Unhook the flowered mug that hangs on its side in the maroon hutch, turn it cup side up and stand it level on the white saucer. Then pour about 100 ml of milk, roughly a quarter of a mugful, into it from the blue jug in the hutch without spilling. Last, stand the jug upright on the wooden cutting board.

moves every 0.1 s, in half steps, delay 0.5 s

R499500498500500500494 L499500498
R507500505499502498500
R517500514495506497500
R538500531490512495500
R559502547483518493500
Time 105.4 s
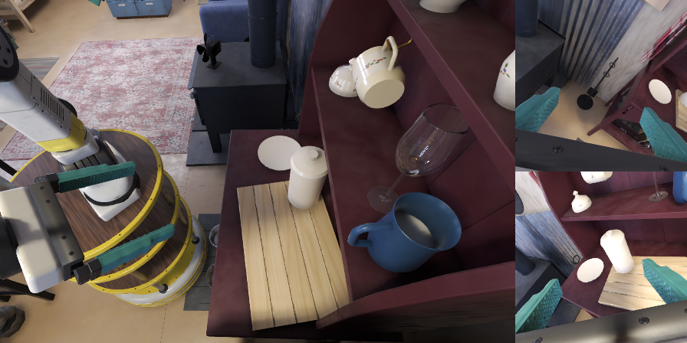C555 R455579299564546561560520422110e387542341 L367581488576564511532478408110e286545398

R574504557478522490500
R581504562477524488500
R581502562477524488500
R578502559475524490500e453500565
R576502556475524490500e460502561
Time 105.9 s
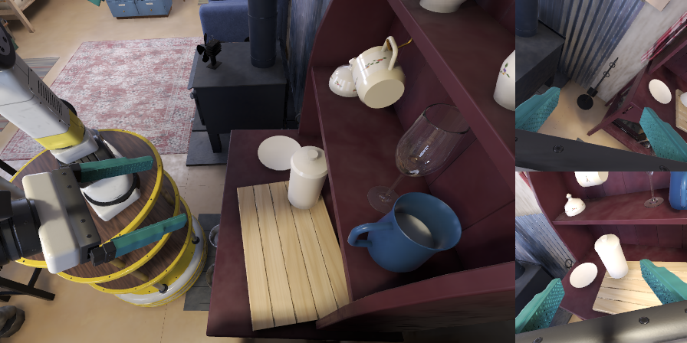C555 R462580304569547555555514418104e384541346 L367581488576564511532478408110e286545398

R571502554474524488500e465504552
R566502551473522487500e469504543
R561502548473520487500
R554502543473520487500 L499498498
R550500542470520487500
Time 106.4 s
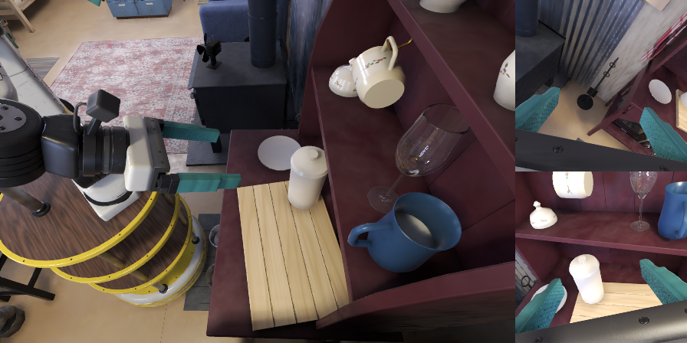C555 R484581321583549528537490407104e370539364 L367581488576564511532478408110e286545398

R544500538468518488500
R540498537468516488500
R532500531472514490500
R524502524476512491500e506494431
R521502521479510492500e518496439
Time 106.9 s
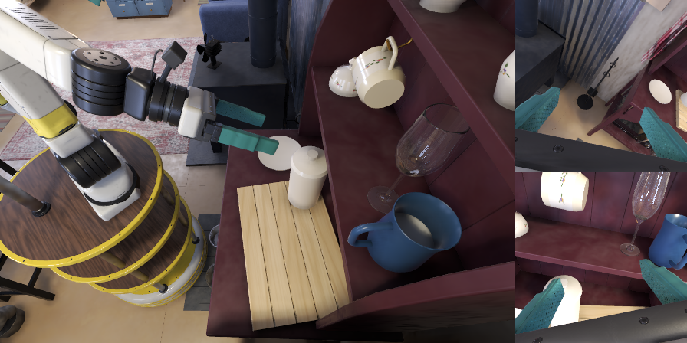C555 R502582334591542499516463408104e363540374 L367581488576564511532478408110e286545398

R527498524478510490500e534496465
R531498529472514490500
R535498534470516489500
R536498535468516488500
R533496535470514487500
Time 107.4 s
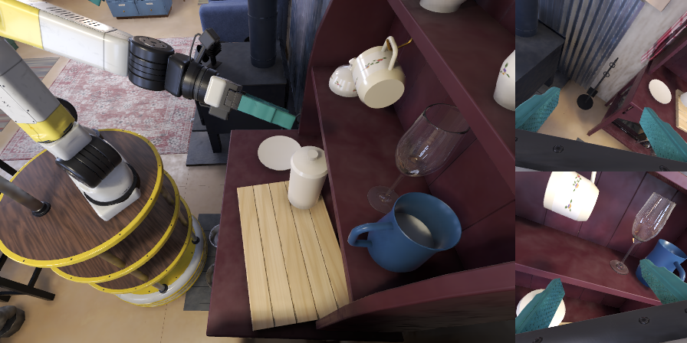C555 R511582343592530477500440420104e363539367 L367581488576564511532478408110e286545398

R533496535470514487500
R533496535467516486500
R534498536467516486500
R533498538468516488500
R533498538468516488500
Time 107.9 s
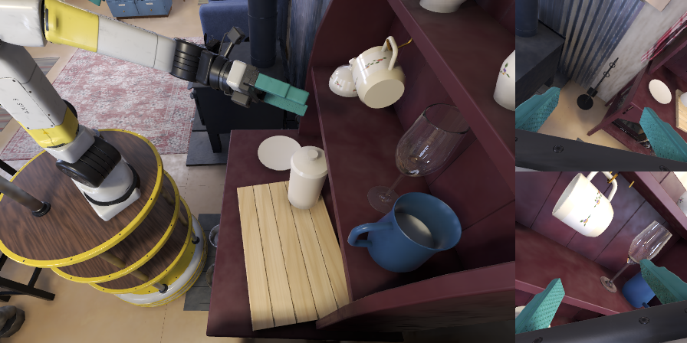C555 R521582353590513459484421441104e379539360 L367581489576564511532478408110e286545398

R532496536467514486500
R530496535468514488500
R523498530474512488500
R517498522482508492500
R509498511489506496500
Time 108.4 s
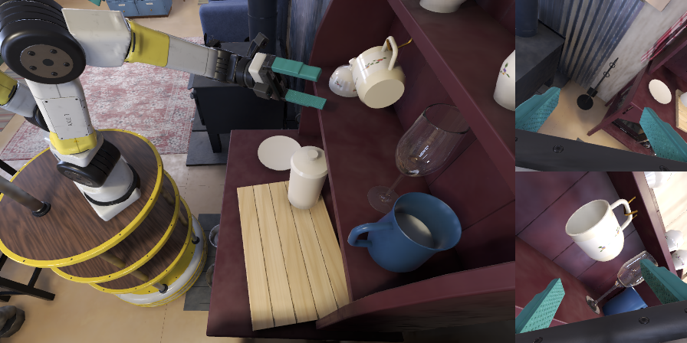C555 R530581364583489446468410470104e409546353 L367581488576564511532478408110e286545398

R501498502495502497500
hold
R499498498
hold
R502496496
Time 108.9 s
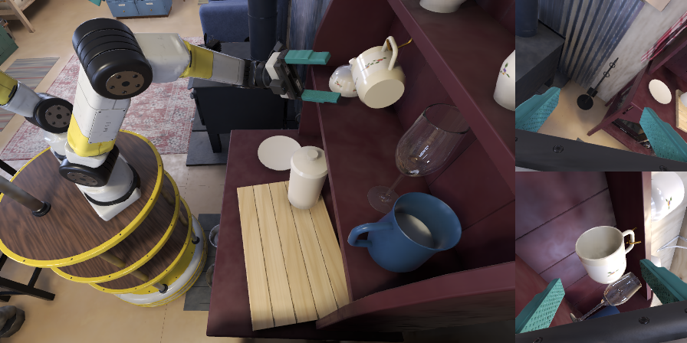C555 R537581372575469442458409495104e431558357 L367581488576564511532478408110e286545398

R509492489
R523486480
R539478469501500502500
R550474459
R550472457503500500500
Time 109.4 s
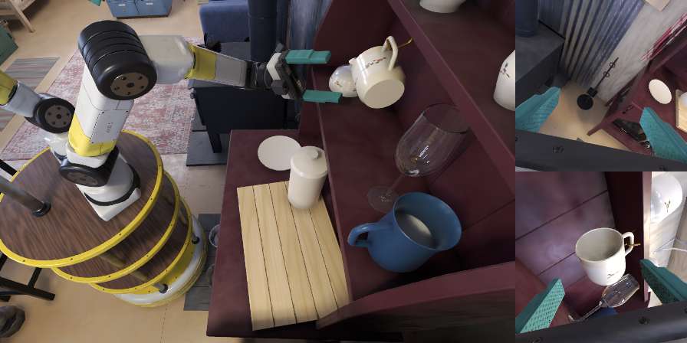C555 R537581372575467442457410496104e433560357 L367581488576564511532478408110e286545398

R547474462e514512485
R539480469500500500500
R530486474
R518488481
R509492489
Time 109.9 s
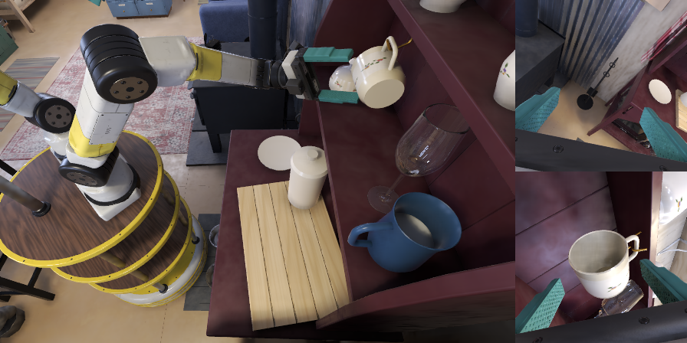C555 R547576365575468442458409496104e433560356 L367581488576564511532478408110e286545398

R503496495
hold
hold
R496498498500500500460
R496498498500500500460
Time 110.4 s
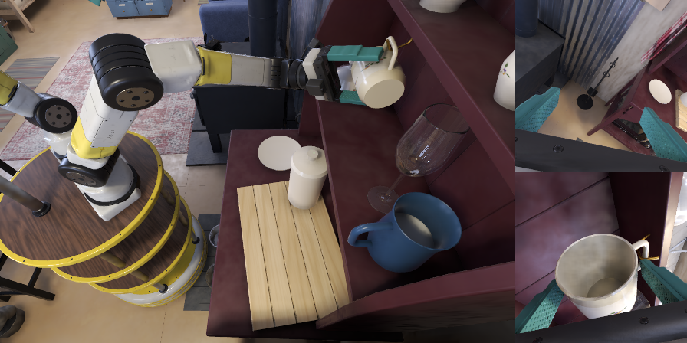C555 R556572358574468441458409495104e436563353 L367581488576564511532478408110e286545398

R497498500500500500460
hold
R497498500500500500460
R497498500500500500490
R499498498500500500490
R499498498500500500490
hold
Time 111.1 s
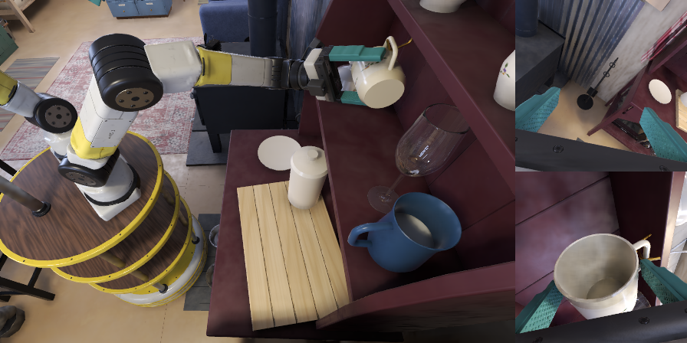C555 R557572358575468441458409495096e436563353 L367581488576564511532478408110e286545398

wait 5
R496494498
R496490498
R492482499
R489478499
R483480499
R477486498
R470488499
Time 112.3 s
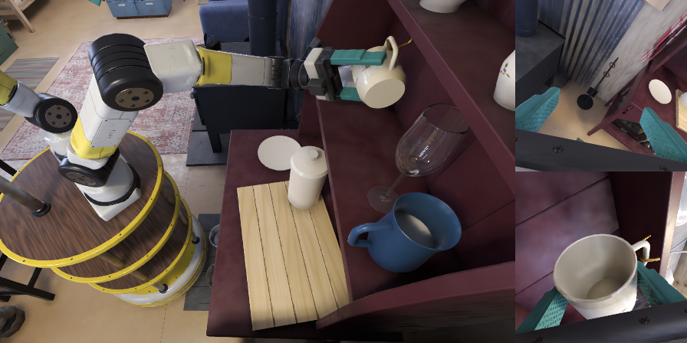C555 R557571358575469441458409495083e436563353 L367581488576564511532478408110e286545398

R460492500
R445500501502500499500
R433510505506498500500
R434532515515494505500
R439556524526490509500
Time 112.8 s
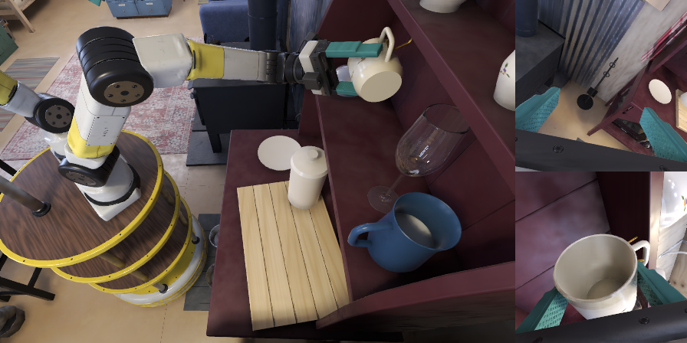C555 R553567358575469441458409495083e433560353 L367581488576564511532478408110e286545398

R441568530532488512500
R444572533533488514500
R445574535533488514500
R444576536535486512500e463484500
R442576534535486512500
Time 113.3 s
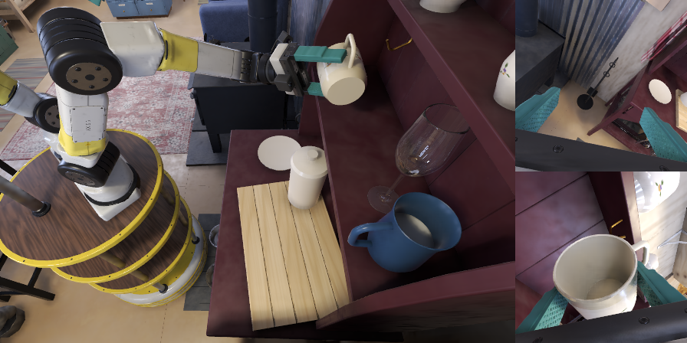C555 R538573361578475442461409486083e422553353 L367581488576564511532478408110e286545398

R444576533533488514500
R448574538532486512500
R452574536532486512500
R459574536533486514500
R466572537533486514500
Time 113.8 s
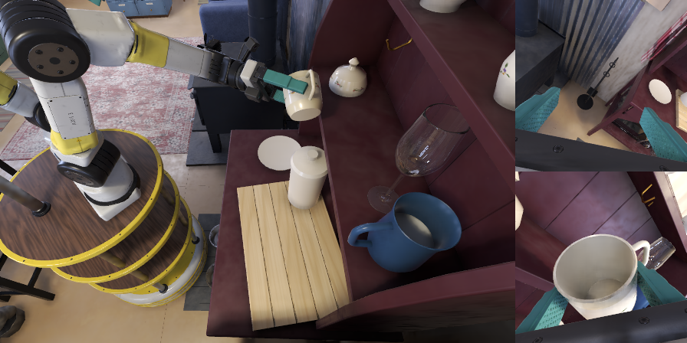C555 R522594370586502449475415454083e410546354 L367581488576564511532478408110e286545398

R475572538533486514500
R483574536533486514500
R491574535533486514500
R499572535533486514500
R507570536535486512500
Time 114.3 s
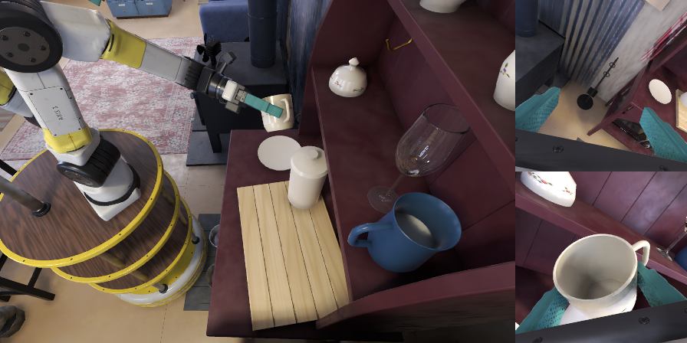C555 R510615381590526466492432427083e400543356 L367581488576564511532478408110e286545398

R513570536533486511500e556522473
R517570538532486512500
R522570537532486512500
R522566537533486511500
R520560533530486511500
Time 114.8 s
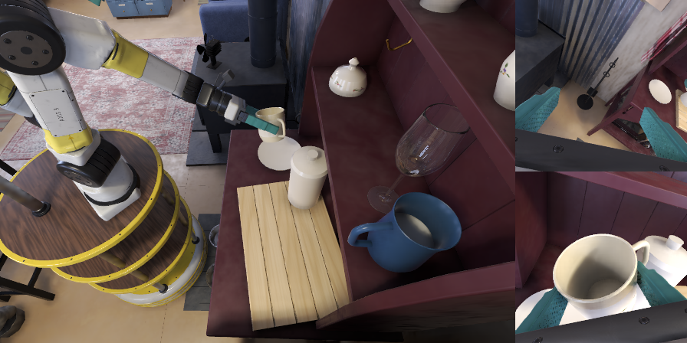C555 R507635392589545489509459409083e401543355 L367581488576564511532478408110e286545398

R513544524522490507500
R508526515514494504500
R504508507
R501500502503498500500
hold
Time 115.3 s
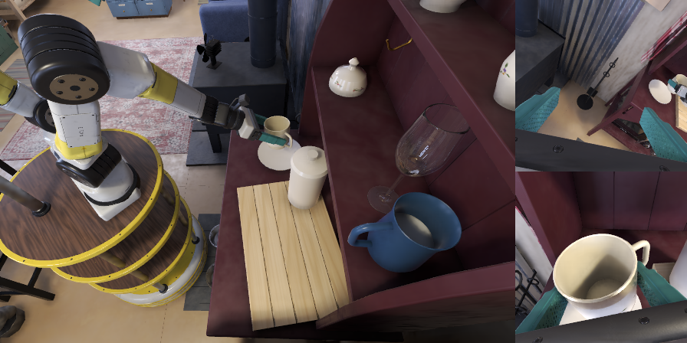C555 R513655402583554515524490403083e419552346 L367581488576564511532478408110e286545398

hold
hold
hold
R496496498
hold
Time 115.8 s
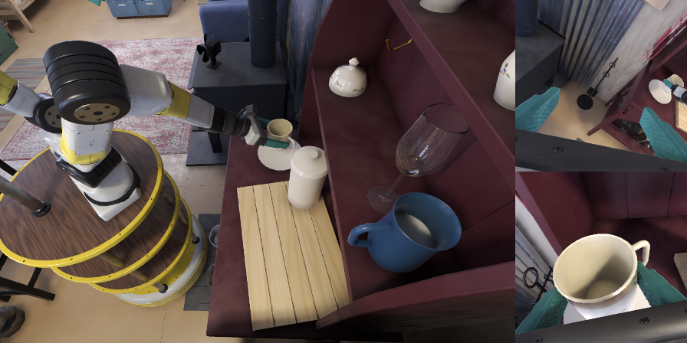C555 R515661405580555524529500404083e427559339 L367581488576564511532478408110e286545398

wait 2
R500508500
R503522500
R507538502
R507550502
R506546500
R503532500
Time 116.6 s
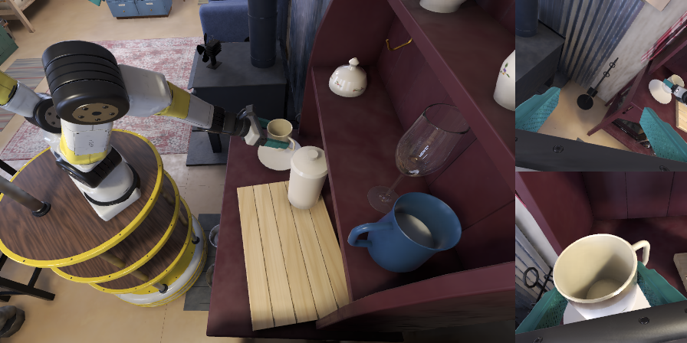C555 R515660405580555524529500404083e427558339 L367581488576564511532478408110e286545398

R499520498
R496510498
R497504500
R499500498500500500521
hold
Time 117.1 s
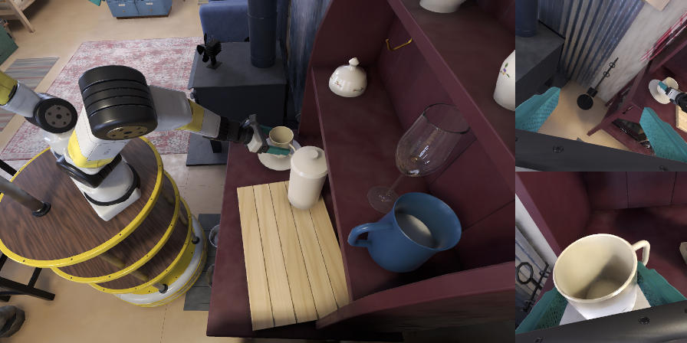C555 R516671406580555524529500404083e437568337 L367581488576564511532478408110e286545398

hold
hold
hold
hold
hold
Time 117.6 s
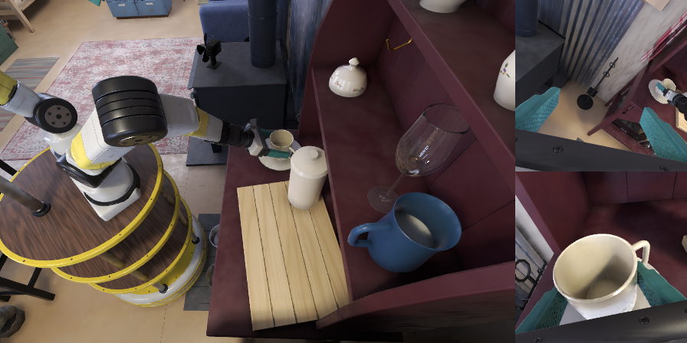C555 R517674406580555524529500404083e440571336 L367581488576564511532478408110e286545398

hold
R493486498
R487472498
R479450494
R474432488499500498496
R469422479496502498500
R470420468493504501500
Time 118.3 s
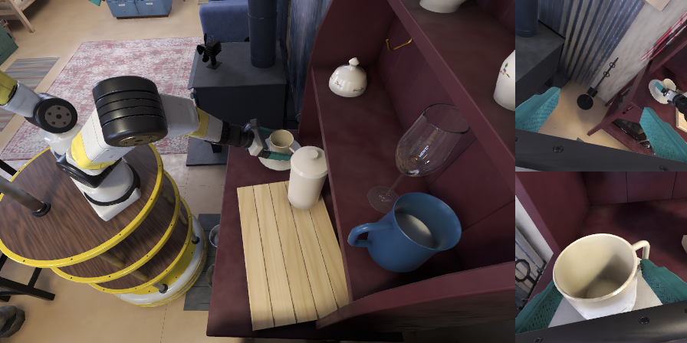C555 R516674406580555524529500404104e440571336 L367581488576564511532478408110e286545398

R471422448487504501500
R474424430480506499500
R474424422477508498500
R474424419476508500500
R475426416475508498500
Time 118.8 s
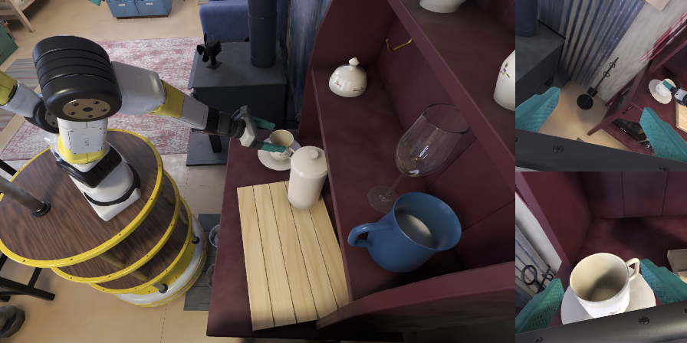C555 R510658402581555522528498404104e424557339 L367581488576564511532478408110e286545398

R475424416475510498500
R473426415476510500500
R476426415477508498500
R483428414480508499500
R490432413483510499500
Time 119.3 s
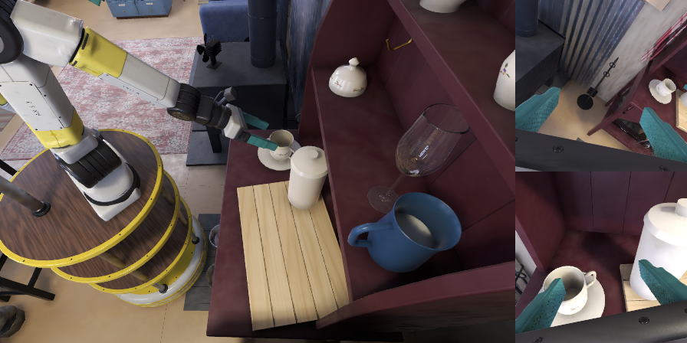C555 R503637383582557506522479405100e388540358 L367581488576564511532478408110e286545398

R496436413489510499500
R503436415493508498500
R510440414497508497500
R516444415502508499500e513494473
R523448414506506498500e523492459
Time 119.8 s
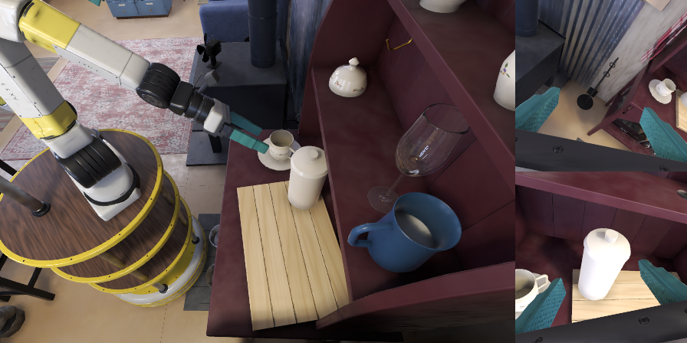C555 R497617360582555488514460410100e364540377 L367581488576564511532478408110e286545398

R529452414510506496500e533492455
R537454415514508498500e542494450
R543456415519506497500e549496444
R548460415523506496500
R553462414526506496500
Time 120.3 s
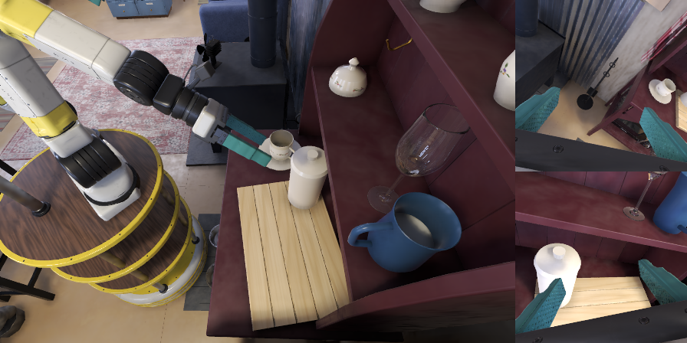C555 R500600338582554481508457410100e363540377 L367581489576564511532477408110e286545398

R555462414526506496500
R555462414526506496500
R552462417524506495500
R549466425524504495500
R535474446517504496500
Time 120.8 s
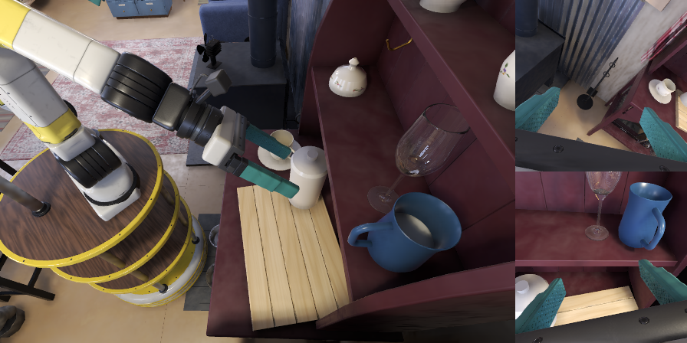C555 R511588314582555486501473404100e375539362 L367581488576564511532478408110e286545398

R521482466510502496500
R508488485
hold
hold
hold
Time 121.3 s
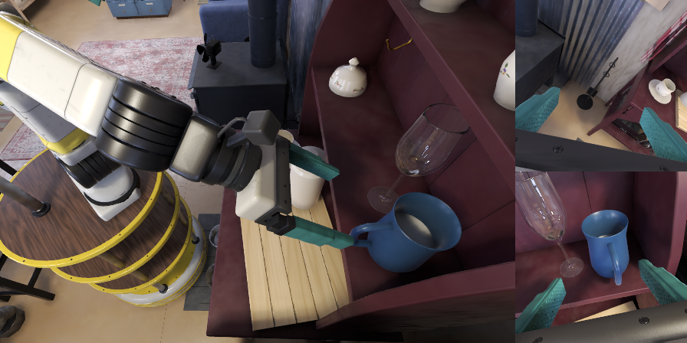C555 R526579293583555495496497400100e394543345 L367581488576564511532478408110e286545398

hold
R509502498
R526508496
R550520496
R568528496
R574530494502502499500
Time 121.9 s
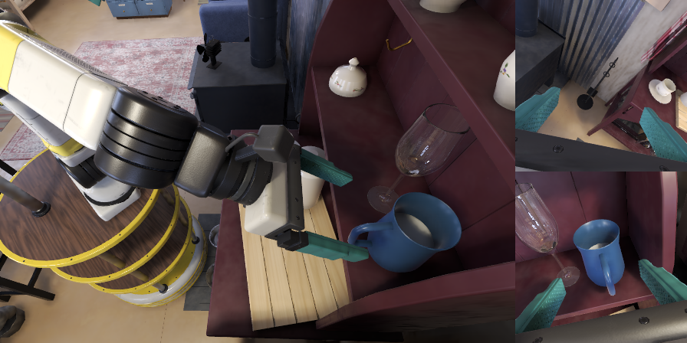C555 R528578290584554496496500400100e398545341 L367581488576564511532478408110e286545398

R573528495
R563524496
R550520496
R534514497
R520508499
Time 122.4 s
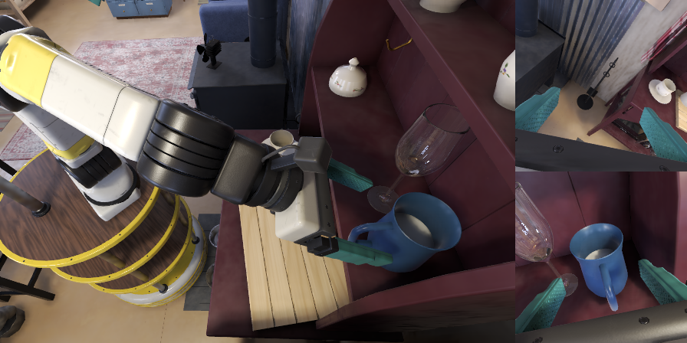C555 R539582289584555496496500400100e406548336 L367581488576564511532478408110e286545398

R506502498
R499498498
hold
R497498500500500500460
R497498500500500500460
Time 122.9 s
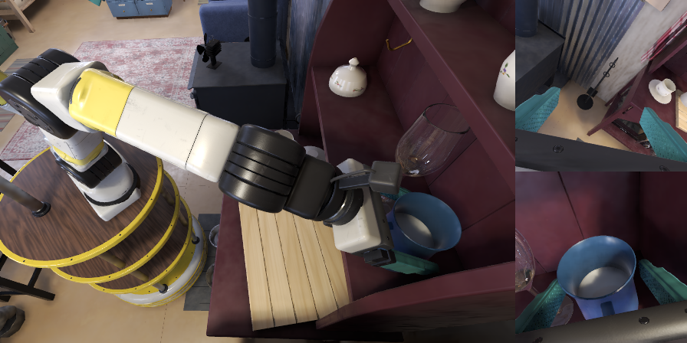C555 R555589288584555496495500400100e420557331 L367581488576564511532478408110e286545398

R497498500500500500460
hold
R494498500500500500460
R496498501500500500490
R497498500500500500490
R497498500500500500490
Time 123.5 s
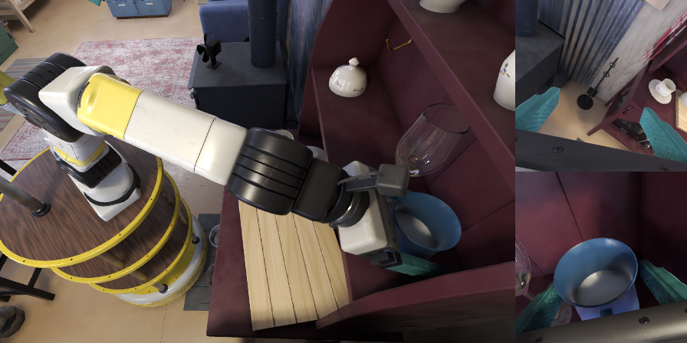C555 R556589288584554496495500400100e421558331 L367581488576564511532478408110e286545398

hold
hold
hold
hold
hold
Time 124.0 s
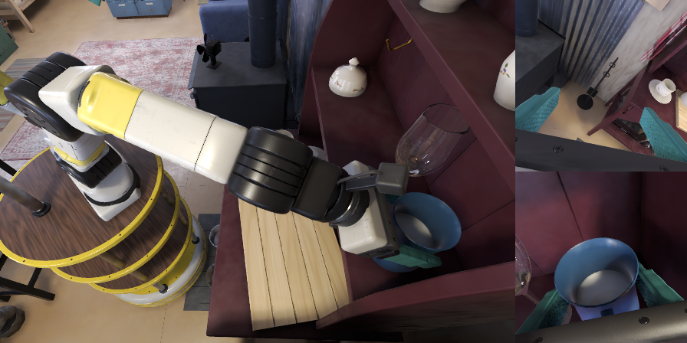C555 R556589288584554495495499400079e421558331 L367581488576564511532478408110e286545398

hold
R496496498
R495496497
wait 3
R492486499
R484478500
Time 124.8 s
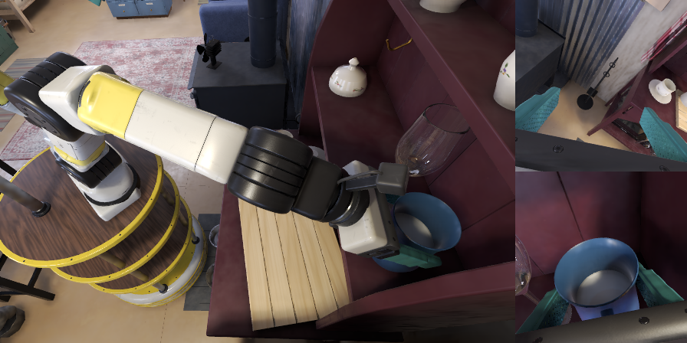C555 R556589288584554496495499400079e421558331 L367581488576564511532478408110e286545398

R459470501502500499500
R429470504
R409474505
R406482511
R412490527
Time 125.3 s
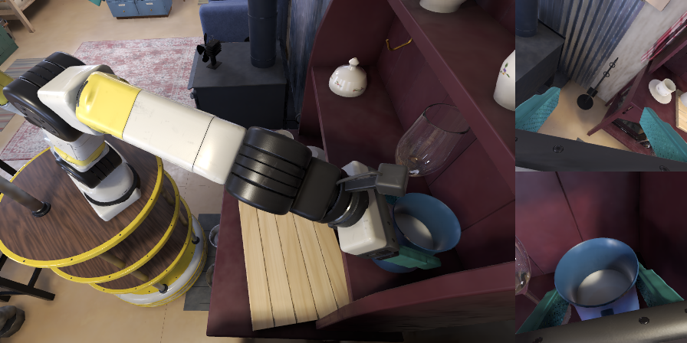C555 R556588287584555496495500400079e421558331 L367581488576564511532478408110e286545398

R418496545
R425502566
R431508579500502500500
R434512589
R434512589500502503500e429486565
